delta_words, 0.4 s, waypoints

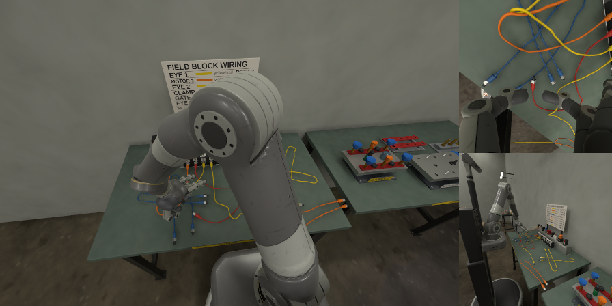R -196 701 353, 15 97 18, 48 -24 84, 24, tips 0 -25 158, 30 124 157, 0 22 160, -30 124 157. Base. Head -8 47. Camera 815, 0 73 68, 100 0 0

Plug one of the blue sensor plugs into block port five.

R left 36 down 31 near 74 tipnear 5 cw 39 tipleft 4 open 1t500500500i500500500r500500500 B500500500
